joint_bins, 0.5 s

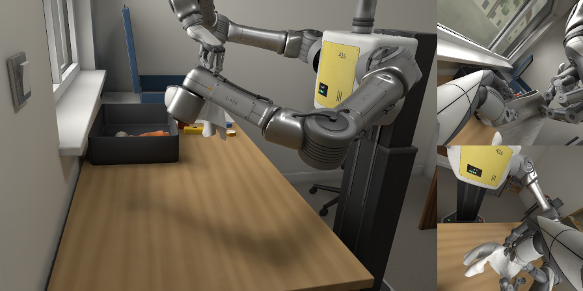R joints 89 40 -51 95 125 -94 -55, 552 -15 353, 6 -6 -100, -72 69 -8, 0, tips 18 49 132, 27 59 135, 6 57 134, -11 46 60. L joints 58 46 -45 93 138 -50 20, 602 -1 297, -66 -72 -19, -74 68 0, 19, tips 16 -34 134, 25 -69 135, 7 -70 135, -11 -43 71. Torso joints 697. Base. Camera 791 1065 551, -24 -90 -36, -97 23 5

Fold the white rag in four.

128 128 128 128 128 128 128 0 128 128 128 128 128 128 128 128 128 128 128 128 128 128 128 128 128 128 128 25 129 124 128 128 131 128 128 132 128 128 128 129 128 128 128 128
